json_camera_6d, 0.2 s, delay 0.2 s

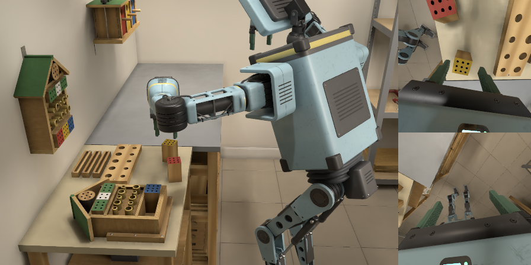R 280 -400 1880, 1 89 45, 72 -32 62, 110. L -133 7 1668, 1 90 45, -95 -13 28, 67. Base. Camera 1665, -1 -89 -45
{"right": {"position": [0.280, -0.400, 1.880], "rotation": [-0.693, -0.317, 0.648, 0.721, -0.318, 0.615], "gripper": 0.110}, "left": {"position": [-0.133, 0.007, 1.668], "rotation": [-0.306, 0.427, -0.851, -0.952, -0.127, 0.279], "gripper": 0.067}, "base": [0.000, 0.000, 0.000]}

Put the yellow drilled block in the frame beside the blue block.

{"right": {"position": [0.280, -0.400, 1.880], "rotation": [-0.693, -0.317, 0.648, 0.721, -0.318, 0.615], "gripper": 0.110}, "left": {"position": [-0.122, 0.012, 1.694], "rotation": [-0.316, 0.426, -0.847, -0.949, -0.133, 0.287], "gripper": 0.067}, "base": [0.000, 0.000, 0.000]}
